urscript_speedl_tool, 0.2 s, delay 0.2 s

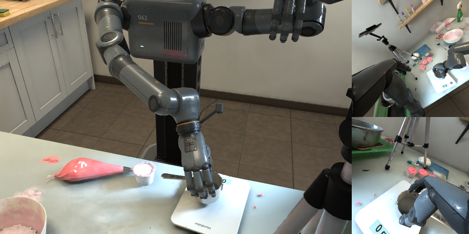R 89 590 599, 32 95 -2, -10 1 -100, 69, tips 17 5 123, 27 89 125, 6 92 125, -16 84 121. L 243 219 727, 0 100 0, 28 0 96, 96, tips 17 13 122, 29 -106 123, 6 -107 125, -18 -107 121. Camera 670, 0 54 84, 100 0 0

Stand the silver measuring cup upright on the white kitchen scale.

speedl(in_tool([0.000, 0.000, 0.000, 0.00, 0.00, 0.00]), a=5) # right
rq_move(112) # right
set_thumb([0.000, 0.000, 0.000]) # right
set_index([0.000, 0.000, 0.000]) # right
set_middle([0.000, 0.000, 0.000]) # right
set_ring([0.000, 0.000, 0.000]) # right
speedl(in_tool([0.000, 0.000, 0.000, 0.00, 0.00, 0.00]), a=5) # left
rq_move(0) # left
set_thumb([0.000, 0.000, 0.000]) # left
set_index([0.000, 0.000, 0.000]) # left
set_middle([0.000, 0.000, 0.000]) # left
set_ring([0.000, 0.000, 0.000]) # left
